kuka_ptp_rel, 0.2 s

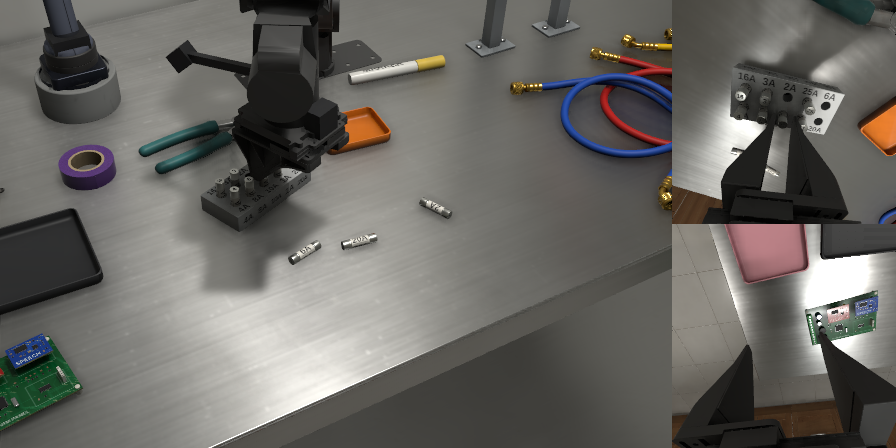R joints 1 27 72 83 89 -3, 397 -296 119, -4 1 -100, -6 100 2, 75. L joints 31 11 110 60 90 54, 286 125 45, -1 1 -100, -40 92 1, 19. Camera 966 -165 610, -65 37 -66, 48 88 1

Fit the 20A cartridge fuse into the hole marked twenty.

L: PTP_REL {A1 -0.03, A2 -0.56, A3 -2.20, A4 2.12, A5 1.70, A6 2.02}
L: GRIP(27.8)
